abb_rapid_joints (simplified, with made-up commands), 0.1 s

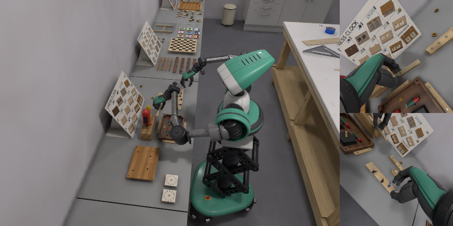R joints 83 104 -78 129 91 -50 0, 395 -339 997, 1 -2 -100, 90 43 0, 24, tips 15 27 124, 24 66 126, 6 66 125, -10 40 66, -21 39 60. L joints 75 13 -69 95 34 -95 68, 528 -48 982, 0 0 -100, -100 -1 0, 9, tips 15 -35 124, 24 -60 125, 6 -59 125, -10 -43 56, -22 -42 51. Torso joints 268. Base. Camera 120 1207 2155, 19 -71 -68, -97 -26 1
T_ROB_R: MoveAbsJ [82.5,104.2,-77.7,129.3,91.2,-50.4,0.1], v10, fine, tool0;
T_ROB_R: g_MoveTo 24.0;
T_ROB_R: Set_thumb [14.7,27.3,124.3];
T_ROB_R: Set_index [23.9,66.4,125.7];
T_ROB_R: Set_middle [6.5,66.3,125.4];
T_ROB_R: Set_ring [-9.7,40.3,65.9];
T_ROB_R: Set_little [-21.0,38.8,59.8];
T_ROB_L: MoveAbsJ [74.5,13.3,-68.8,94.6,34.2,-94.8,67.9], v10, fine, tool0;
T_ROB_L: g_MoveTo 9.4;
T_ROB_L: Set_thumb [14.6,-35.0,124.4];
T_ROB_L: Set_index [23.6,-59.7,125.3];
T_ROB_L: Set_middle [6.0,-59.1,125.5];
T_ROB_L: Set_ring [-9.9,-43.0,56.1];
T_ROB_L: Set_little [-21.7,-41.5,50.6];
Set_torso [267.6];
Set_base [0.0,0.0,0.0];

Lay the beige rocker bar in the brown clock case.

T_ROB_R: MoveAbsJ [82.4,103.8,-77.8,128.8,91.2,-50.3,-0.1], v300, fine, tool0;
T_ROB_R: g_MoveTo 24.4;
T_ROB_R: Set_thumb [14.9,27.4,124.3];
T_ROB_R: Set_index [23.8,66.4,125.7];
T_ROB_R: Set_middle [6.5,66.7,125.4];
T_ROB_R: Set_ring [-9.8,40.4,65.4];
T_ROB_R: Set_little [-21.2,39.2,59.5];
T_ROB_L: MoveAbsJ [74.6,12.9,-68.9,93.9,34.2,-94.5,67.7], v400, fine, tool0;
T_ROB_L: g_MoveTo 0.0;
T_ROB_L: Set_thumb [15.0,-47.1,120.4];
T_ROB_L: Set_index [22.7,-53.7,123.4];
T_ROB_L: Set_middle [5.6,-52.0,122.5];
T_ROB_L: Set_ring [-10.0,-43.2,56.0];
T_ROB_L: Set_little [-21.4,-41.5,50.6];
Set_base [-36.2,5.2,4.9];
